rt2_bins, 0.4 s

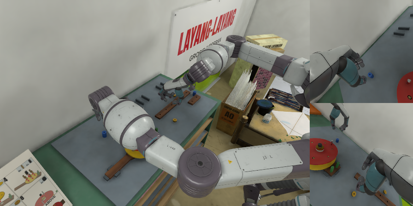R 714 -19 1009, 0 0 -100, 100 -5 0, 14, tips 24 34 133, 26 83 135, 8 54 93. L 978 234 972, -2 0 -100, -82 57 1, 33, tips 21 -31 153, 33 -85 154, 9 -85 154. Base. Camera 499 808 1677, 27 -73 -63, -92 -39 7

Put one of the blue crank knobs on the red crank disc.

0 128 128 128 128 128 128 225 128 128 128 128 128 128 128 128 128 136 119 93 128 128 128 181 128 128 128 128 128 128 128 128 128 128 128 128
